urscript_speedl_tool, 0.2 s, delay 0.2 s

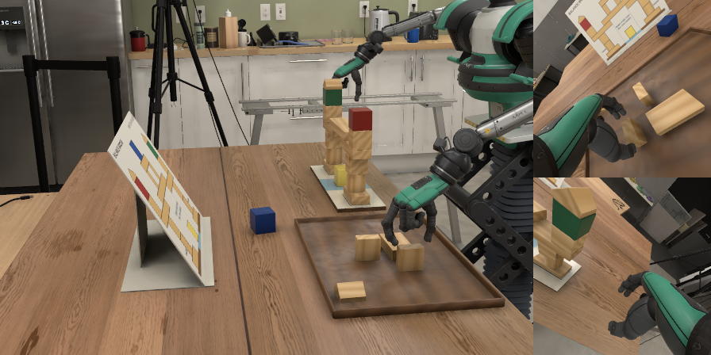R 259 376 2257, 1 100 0, -100 1 -10, 56, tips 15 11 125, 24 82 126, 6 82 126, -10 40 66, -22 39 60. L 282 504 1291, 0 100 0, 99 0 11, 55, tips 15 -12 125, 24 -82 125, 6 -82 125, -10 -41 66, -21 -39 59. Base. Camera 580, -1 28 96, 100 2 0

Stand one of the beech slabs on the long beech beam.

speedl(in_tool([0.000, 0.000, 0.000, 0.00, 0.00, 0.00]), a=5) # right
rq_move(107) # right
set_thumb([0.000, 0.000, 0.000]) # right
set_index([0.000, 0.000, 0.000]) # right
set_middle([0.000, 0.000, 0.000]) # right
set_ring([0.000, 0.000, 0.000]) # right
set_little([0.000, 0.000, 0.000]) # right
speedl(in_tool([-0.001, 0.000, 0.028, 0.04, -0.02, -0.04]), a=5) # left
rq_move(108) # left
set_thumb([0.000, 0.000, 0.000]) # left
set_index([0.000, 0.000, 0.000]) # left
set_middle([0.000, 0.000, 0.000]) # left
set_ring([0.000, 0.000, 0.000]) # left
set_little([0.000, 0.000, 0.000]) # left
set_base([0.000, 0.000, 0.00])
